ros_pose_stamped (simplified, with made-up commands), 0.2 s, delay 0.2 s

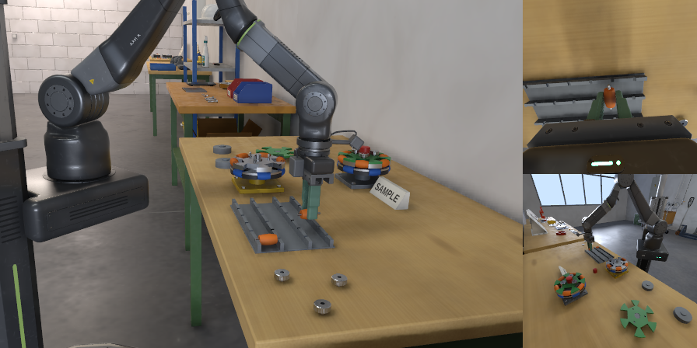R 228 -548 51, -1 0 -100, -63 -78 0, 21. Base. Camera -584 -1010 388, 78 57 -27, 59 -80 3
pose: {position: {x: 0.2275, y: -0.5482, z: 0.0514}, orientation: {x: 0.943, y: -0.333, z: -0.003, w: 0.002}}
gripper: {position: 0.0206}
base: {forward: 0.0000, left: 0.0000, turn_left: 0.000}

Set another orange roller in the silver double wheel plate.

pose: {position: {x: 0.2808, y: -0.4849, z: 0.0862}, orientation: {x: 0.965, y: -0.263, z: -0.001, w: -0.001}}
gripper: {position: 0.0156}
base: {forward: 0.0000, left: -0.0001, turn_left: 0.000}
